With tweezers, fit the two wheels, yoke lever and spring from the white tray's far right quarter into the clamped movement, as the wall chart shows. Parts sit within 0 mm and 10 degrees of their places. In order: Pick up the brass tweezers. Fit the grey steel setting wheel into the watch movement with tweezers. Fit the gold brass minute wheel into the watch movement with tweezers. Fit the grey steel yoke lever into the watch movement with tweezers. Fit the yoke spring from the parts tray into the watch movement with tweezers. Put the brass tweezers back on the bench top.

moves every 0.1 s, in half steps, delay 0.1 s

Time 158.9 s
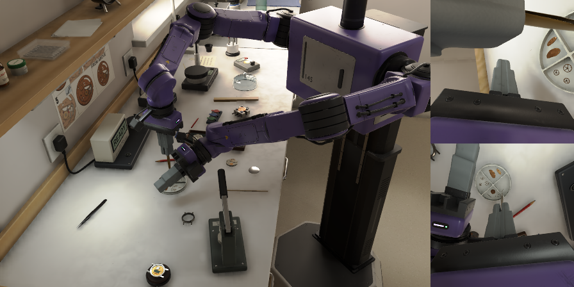C536 R459670476500600502411499546002e481605556 L453681450423538449534592517000e552617433

hold
hold
hold
hold
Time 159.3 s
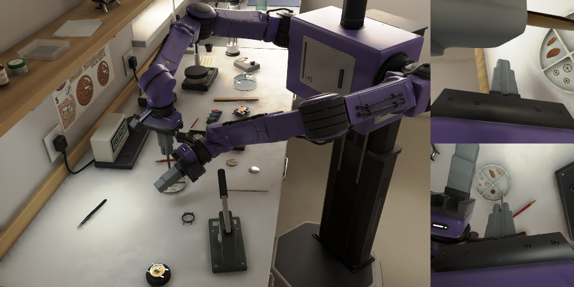C536 R459671476500600502411499546002e481605556 L453681450423538449534592517000e552617433

hold
hold
hold
R500500500500500500490
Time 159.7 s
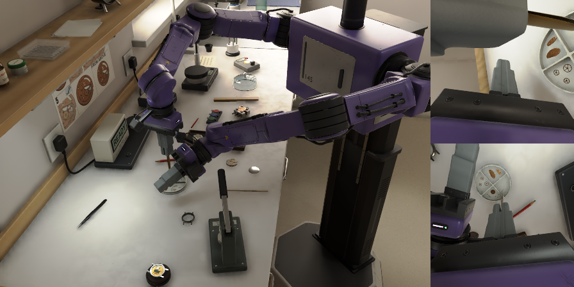C536 R459671476500600502411499546002e481605556 L453681450423538449534592517000e552617433

hold
hold
hold
hold
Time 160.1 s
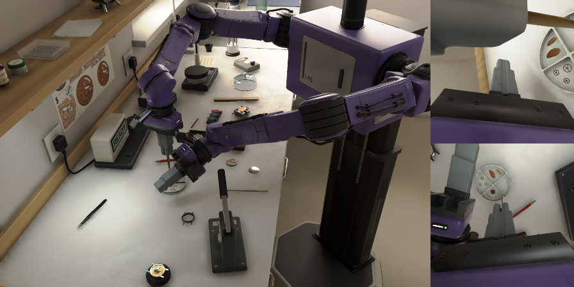C536 R459671476500600502411499546002e481605556 L453681450423538449534592517000e552617433

hold
hold
hold
hold
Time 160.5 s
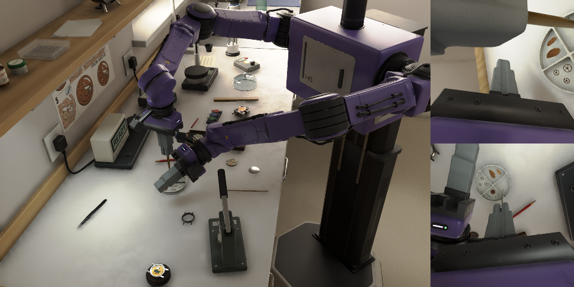C536 R459671476500600502411499546002e481605556 L453681450423538449534592517000e552617433

hold
hold
R500498500
R500496500
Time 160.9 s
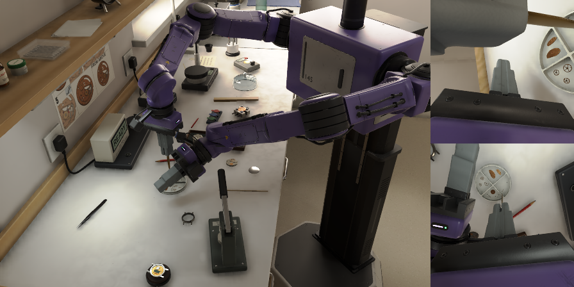C536 R459671476500600502411499546002e481605556 L453681450423538449534592517000e552617433

hold
hold
hold
hold
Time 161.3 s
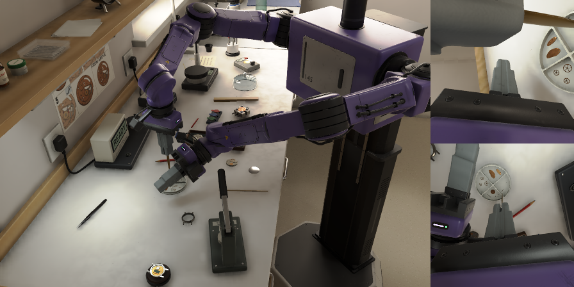C536 R458670476500600502411499546002e481605556 L453681450423538449534592517000e552617433

hold
hold
hold
R500500500500500500509
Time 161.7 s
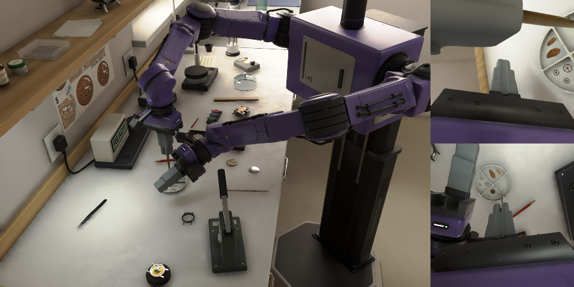C536 R458670476500600502411499546002e482605555 L453681450423538449534592517000e552617433

hold
hold
hold
hold
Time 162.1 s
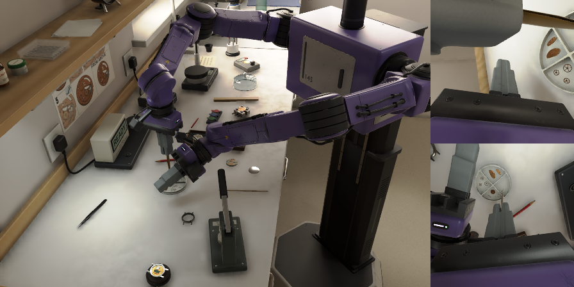C536 R458670476500600502411499546002e482605555 L453681450423538449534592517000e552617433

hold
hold
hold
hold
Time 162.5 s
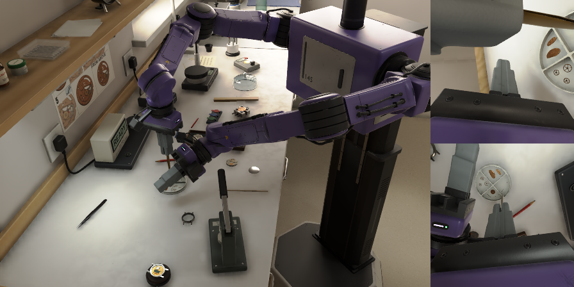C536 R458670476500600502411499546002e482605555 L453681450423538449534592517000e552617433

hold
hold
R500500502498500498509
hold
